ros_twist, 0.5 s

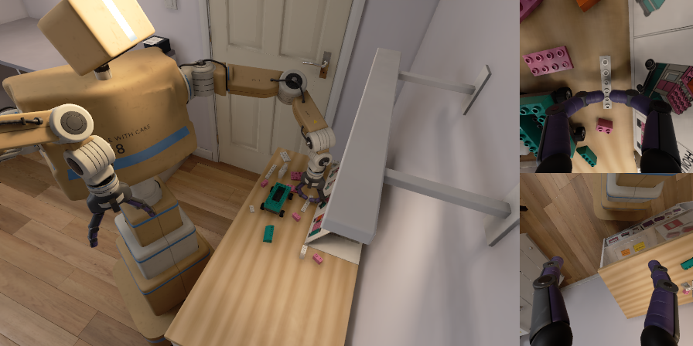R 283 -122 1043, 0 0 -100, 0 100 0, 126, tips 0 -74 146, 0 74 147. L 390 499 804, 0 0 -100, 94 35 0, 6, tips 0 12 130, 0 -10 130. Base. Camera 811 -146 1660, -53 48 -70, 63 77 5

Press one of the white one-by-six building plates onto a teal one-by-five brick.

right_twist: {linear: {x: 0.000, y: -0.001, z: 0.000}, angular: {x: 0.00, y: 0.00, z: 0.00}}
right_gripper: {position: 0.126}
right_thumb: {thumb_x: 0.000, thumb_y: 0.000, thumb_z: 0.000}
right_index: {index_x: 0.000, index_y: 0.000, index_z: 0.000}
left_twist: {linear: {x: -0.001, y: -0.001, z: -0.038}, angular: {x: 0.00, y: 0.00, z: 0.00}}
left_gripper: {position: 0.005}
left_thumb: {thumb_x: 0.000, thumb_y: 0.000, thumb_z: 0.000}
left_index: {index_x: 0.000, index_y: 0.000, index_z: 0.000}
cmd_vel: {linear: {x: 0.000, y: 0.000}, angular: {z: 0.000}}
